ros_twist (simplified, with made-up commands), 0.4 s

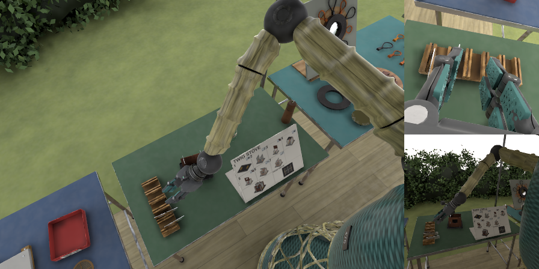R 733 43 135, 49 54 -69, 74 -67 0, 36. Base. Camera 438 225 1042, 29 -44 -85, -89 -44 -7

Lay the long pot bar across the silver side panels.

twist: {linear: {x: 0.019, y: 0.105, z: -0.069}, angular: {x: 0.03, y: -0.03, z: 0.05}}
gripper: {position: 0.036}
cmd_vel: {linear: {x: 0.000, y: 0.000}, angular: {z: 0.000}}
